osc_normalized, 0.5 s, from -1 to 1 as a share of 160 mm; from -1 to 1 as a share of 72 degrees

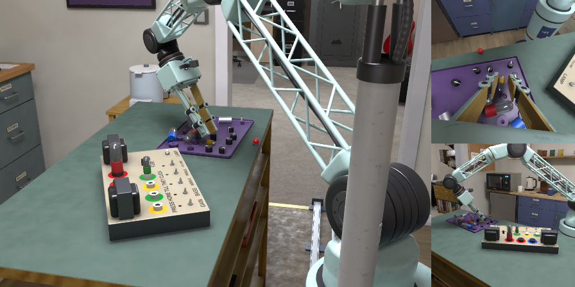R 724 -349 64, -58 -1 -81, -2 100 0, 31. Base. Camera -224 803 595, 58 -73 -37, -79 -62 -1

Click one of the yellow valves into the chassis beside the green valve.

[0.000, -0.005, -0.028, -0.001, 0.002, -0.004, 0.65, 0.000, 0.000, 0.000]
